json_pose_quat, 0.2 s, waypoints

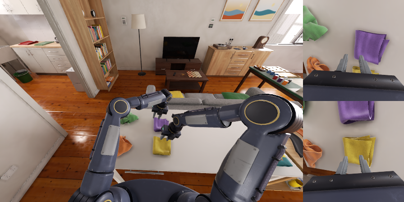R 403 -65 959, 3 31 -95, 2 -95 -31, 32. L 569 -8 975, 0 23 -97, 1 -97 -23, 32. Base. Camera 58 3 1595, 75 4 -66, 5 -100 0
{"right": {"position": [0.403, -0.065, 0.959], "rotation": [0.159, -0.987, -0.005, -0.018], "gripper": 0.032}, "left": {"position": [0.569, -0.008, 0.975], "rotation": [0.113, -0.994, -0.003, 0.001], "gripper": 0.032}, "base": [0.000, 0.000, 0.000]}

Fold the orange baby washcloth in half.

{"right": {"position": [0.405, -0.065, 0.969], "rotation": [0.141, -0.990, -0.008, -0.004]}, "left": {"position": [0.558, 0.034, 0.992], "rotation": [0.063, -0.998, -0.001, 0.003]}}
